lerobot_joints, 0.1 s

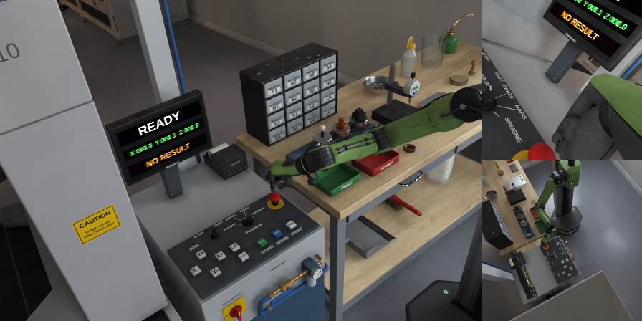R joints 12 49 97 -76 59, 530 -550 965, 20 -30 -93, 54 -76 36, 0, tips 21 45 80, 17 48 125, 6 44 74, -10 40 66. Torso joints 716. Camera 1161 380 1904, -40 -71 -58, -82 56 -12
{"j1.pos": 11.9, "j2.pos": 48.6, "j3.pos": 97.4, "j4.pos": -76.1, "j5.pos": 58.8, "grip.pos": 0, "thumb_x.pos": 21.0, "thumb_y.pos": 44.6, "thumb_z.pos": 80.4, "index_x.pos": 17.1, "index_y.pos": 48.2, "index_z.pos": 124.7, "middle_x.pos": 6.2, "middle_y.pos": 43.9, "middle_z.pos": 74.2, "ring_x.pos": -9.7, "ring_y.pos": 40.4, "ring_z.pos": 65.8, "t1.pos": 716.0}

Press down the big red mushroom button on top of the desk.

{"j1.pos": 10.0, "j2.pos": 48.5, "j3.pos": 96.2, "j4.pos": -72.5, "j5.pos": 59.4, "grip.pos": 0, "thumb_x.pos": 21.6, "thumb_y.pos": 44.7, "thumb_z.pos": 80.4, "index_x.pos": 16.4, "index_y.pos": 48.1, "index_z.pos": 124.7, "middle_x.pos": 6.0, "middle_y.pos": 43.6, "middle_z.pos": 74.4, "ring_x.pos": -9.7, "ring_y.pos": 40.4, "ring_z.pos": 65.7, "t1.pos": 716.1}
